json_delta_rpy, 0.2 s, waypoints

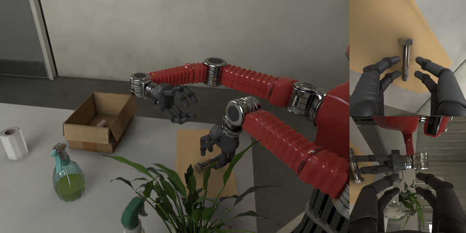R 501 -376 198, -21 98 -3, -2 3 100, 37, tips 18 -27 147, 18 26 147, -18 26 146, -18 -27 147. L 457 -302 39, 6 -40 -92, 7 -91 40, 32, tips 18 24 146, 18 -24 147, -18 -24 147, -18 24 147. Camera 962 232 642, -47 -71 -53, -83 56 -1

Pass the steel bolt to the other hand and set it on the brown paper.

{"right": {"position": {"x": -0.7, "y": -0.2, "z": 1.1}, "rotation": {"roll": -0.5, "pitch": -0.2, "yaw": 0.0}, "thumb": {"thumb_x": 0.0, "thumb_y": -0.9, "thumb_z": -0.6}, "index": {"index_x": 0.0, "index_y": 0.4, "index_z": 0.1}, "middle": {"middle_x": 0.0, "middle_y": -0.8, "middle_z": 0.2}, "ring": {"ring_x": 0.0, "ring_y": -0.5, "ring_z": -0.6}}, "left": {"position": {"x": -3.1, "y": 16.8, "z": 86.0}, "thumb": {"thumb_x": 0.0, "thumb_y": 0.6, "thumb_z": 0.0}, "index": {"index_x": 0.0, "index_y": 0.1, "index_z": 0.2}, "middle": {"middle_x": 0.0, "middle_y": 0.2, "middle_z": 0.2}, "ring": {"ring_x": 0.0, "ring_y": -0.4, "ring_z": -0.2}}}
